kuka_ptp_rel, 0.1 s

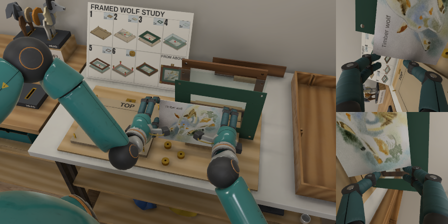R joints 26 49 -5 131 12 -60 50, 561 -280 954, 94 8 -32, 33 -13 94, 48, tips 0 -34 146, 12 31 147, -12 32 146. L joints 136 14 -122 108 -143 84 -26, 552 -66 953, 95 -3 -31, -31 -16 -94, 48, tips 0 33 146, 12 -32 147, -12 -31 146. Torso joints 432. Base. Camera -58 -289 1636, 66 20 -73, 27 -96 -2

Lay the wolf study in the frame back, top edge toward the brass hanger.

R: PTP_REL {A1 4.71, A2 -1.24, A3 -2.59, A4 -0.04, A5 1.87, A6 -6.77, A7 0.54}
R: GRIP(48.7)
R: SET_thumb({thumb_x 0.0, thumb_y -0.1, thumb_z -1.4})
L: PTP_REL {A1 0.66, A2 4.16, A3 -0.08, A4 2.85, A5 1.12, A6 -3.22, A7 -1.21}
L: GRIP(50.1)
